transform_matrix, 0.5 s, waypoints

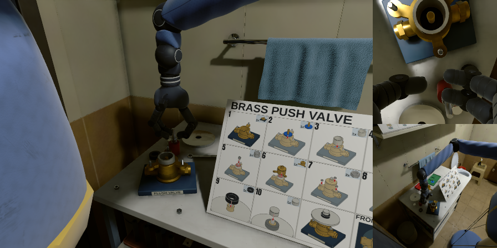R 707 36 905, -1 0 -100, -4 100 0, 21, tips 0 -22 159, 15 21 160, -15 21 160. Camera 69 -281 1276, 84 36 -42, 37 -93 -4
matrix: -0.999 -0.044 -0.008 0.707 -0.044 0.999 0.000 0.036 0.008 0.000 -1.000 0.905; gripper: 0.021; thumb: 0.000 -0.022 0.159; index: 0.015 0.021 0.160; middle: -0.015 0.021 0.160

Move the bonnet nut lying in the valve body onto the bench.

matrix: -0.999 -0.035 -0.008 0.700 -0.035 0.999 0.002 0.034 0.008 0.002 -1.000 0.832
